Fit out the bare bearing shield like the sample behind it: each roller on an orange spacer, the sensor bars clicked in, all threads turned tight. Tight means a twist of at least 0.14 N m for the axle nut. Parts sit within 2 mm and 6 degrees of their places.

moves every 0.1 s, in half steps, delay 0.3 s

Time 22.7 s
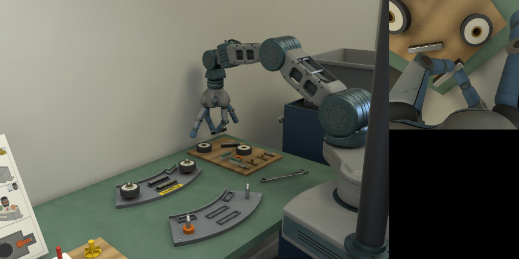C520 R514622604495600507435491575005t500488656i608500650m500512657r392500650e563545545

R502464387517498514500i494500503r506500503
R496472377504498509500
R498478374497498505500
R499482372493498501500
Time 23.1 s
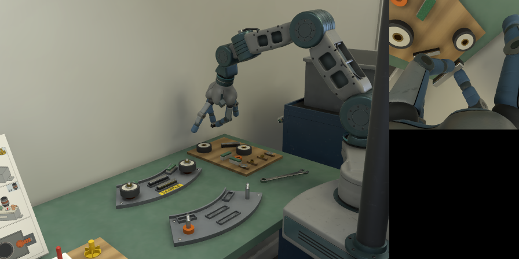C520 R514613585481594529438465570005t500488656i600500654m500512657r400500654e580528524

R499486372491496500500
R497492371490496501500
R499494372490498501500
R497496371490498501500e525494466
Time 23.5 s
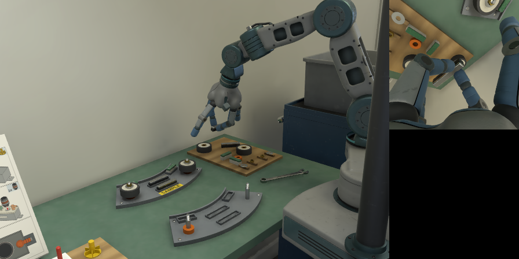C520 R513609559477593527438464570005t500488656i598500655m500512657r402500655e589521512

R496500370490496501500
R498502369490496501500
R497506371488496500500
R498510374488496500500
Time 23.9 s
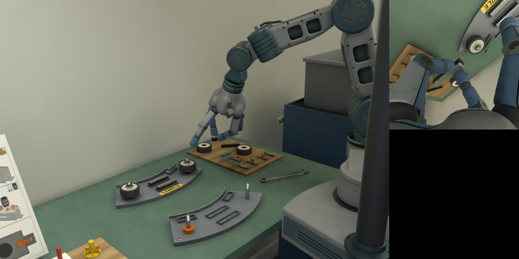C520 R513607531474594522438467571005t500488656i598500655m500512657r402500655e595518504

R498512374489496503500
R497518375487498500500
R496522377484498491500
R497528389485498482500
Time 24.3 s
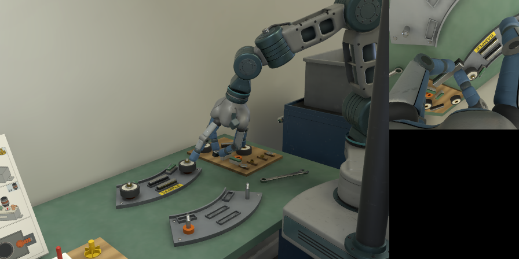C520 R513609504472595514436470571005t500488656i598500655m500512657r402500655e596517500

R497532405487498474500
R496540432489498469500
R496546457491498466500
R498558478494500474500
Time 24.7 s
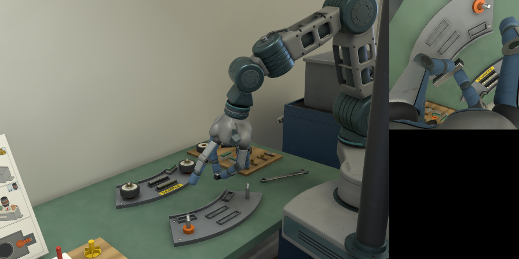C520 R512615480483598505434485573005t500488656i598500655m500512657r402500655e586519497

R497570494495500488500
R500564500
R502548501
R502528501
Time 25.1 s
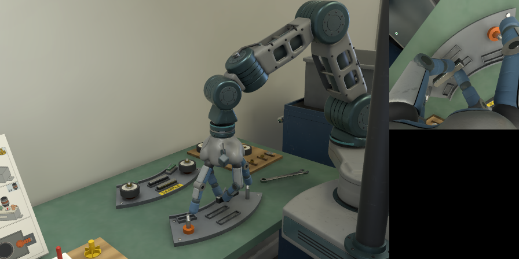C520 R512627474500600500432500573005t500488656i598500655m500512657r402500655e570524494

Rt500522486m500463470
hold
hold
hold
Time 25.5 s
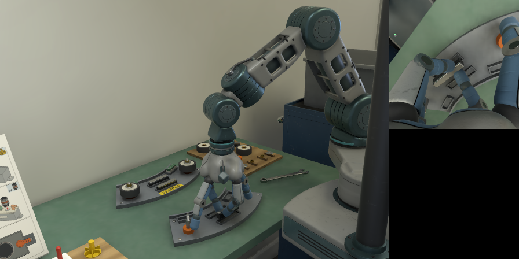C520 R512634474500600500432500573005t500488656i598500655m500512657r402500655e567526493

R500500500
R500502500502496501500
R503506499502494501500
R503508499
R501508498
R500508500
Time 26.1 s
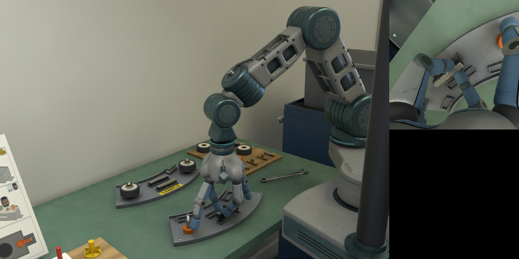C520 R512634474500600500431500572005t500488656i598500655m500512657r402500655e567526493

R500508500
R500508500
R500508500
hold
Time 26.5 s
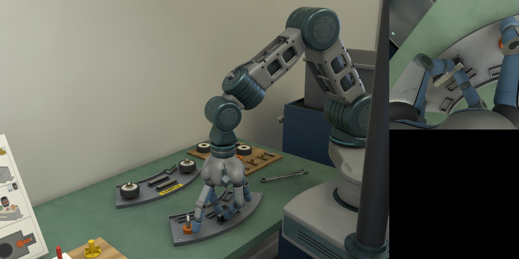C520 R513636474500600500430499571005t500488656i598500655m500512657r402500655e567527492

hold
Rt500516491m500472481
R498502499t500505498m500491496
Rt500499500m500501500
Rt500497500m500504500
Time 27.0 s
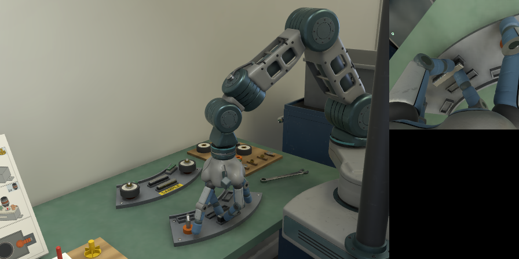C520 R513637474500600500430499571005t500488656i598500655m500512657r402500655e566527492

Rt500497499
R500502500m500502499
hold
Rt500499500i506500497m500502500r494500497
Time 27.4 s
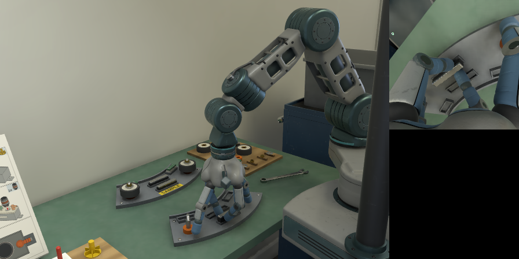C520 R513637474500600500430499571011t500485656i598500655m500515657r402500655e566527492

R500496500t500498501i514500492m500502501r486500492
R500488500i515500491m500503501r485500491
R506482506t500498502i514500491r482500488
R519478515i511500492r486500490
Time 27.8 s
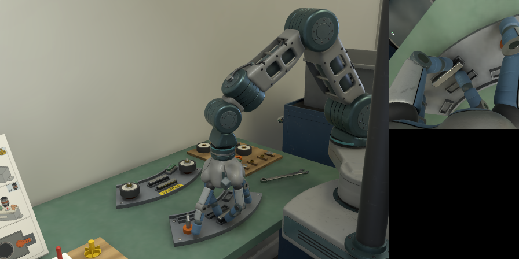C520 R513637474500600500430499571015t500483656i600500654m500517657r400500654e566527492

R522482519i509500494r489500492
Ri507500495
Ri506500495
Rr499500499
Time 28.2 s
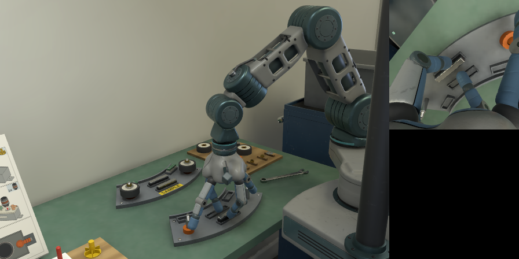C520 R515633476500600500430499571019t500481658i617500644m500519657r380500642e571524494

hold
Rt500506500m500495500
hold
Rt500506499m500495500
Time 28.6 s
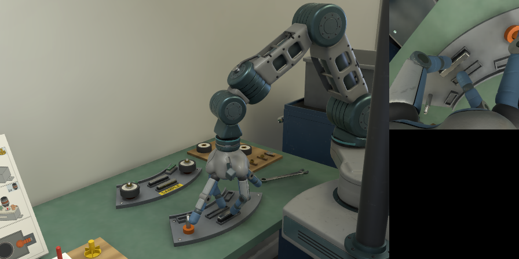C520 R516633477500600500430499571020t500481658i623500639m500519657r376500638e571524494

Rt500506499m500495500
Rt500506500m500495500
Rm500495500
Rt500504500m500495500
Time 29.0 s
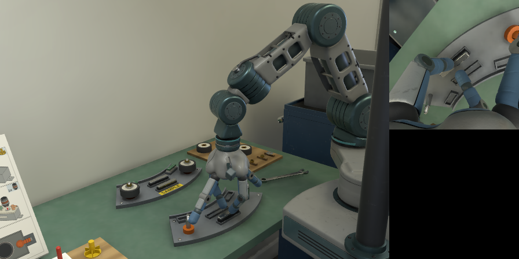C520 R516633477500600500430499571008t500487658i624500638m500515658r376500638e571524494

Rm500495500
Rt500507496i499500501m500490494r501500501
R500504500t500511494i494500505m500485491r506500505
R500508500t500505498i493500506m500495497r507500506
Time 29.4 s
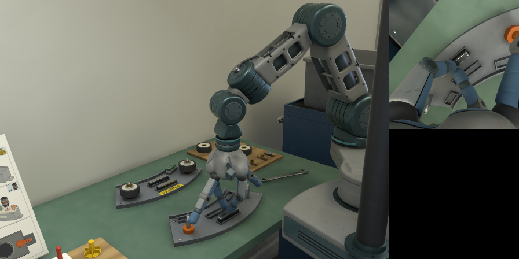C520 R516633477500600500430499571000t500493658i624500638m500510658r376500638e571524494

R500510500i493500506r507500506
R500508500t500503499i493500505m500496498r507500505
R502508501t500503498r504500503
R500512500t500506496i499500501m500490494r501500501
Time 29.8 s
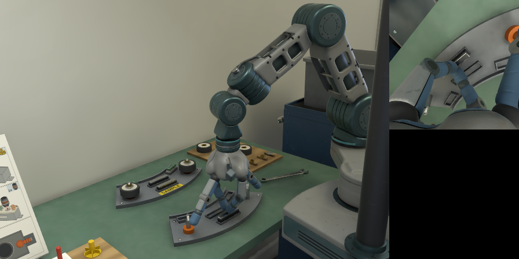C520 R516634477500600500430499571000t500494658i619500643m500509658r381500643e570525494

R500514500t500507496i499500501m500488493r501500501
R499516502t500508496m500487493r501500500
R499516502t500509496i501500499m500485492r498500498
Rt500510495m500484491r499500499
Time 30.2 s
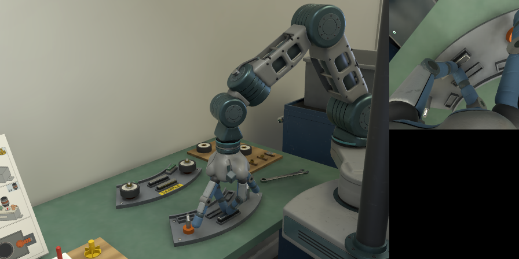C520 R516635477500600500430500571000t500495657i614500646m500509658r385500646e570525494

R499516502501500498500i501500499m500483491r501500501
Rt500511494i498500501m500482489r503500502
Ri497500502m500480489r503500502
R499504502t500507495i498500501m500485491r501500500
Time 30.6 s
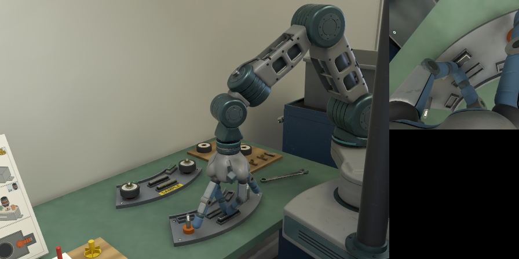C520 R516635476500600500430500571000t500495657i615500646m500509657r385500646e570525494

R499486502t500489500i504500497m500504497r495500496
R498454508500500504500t500473502i510500492m500526500r490500492
R499420518500500512500t500469502i510500492m500533501
R500414538507498524500t500477501i508500494m500529502r493500495
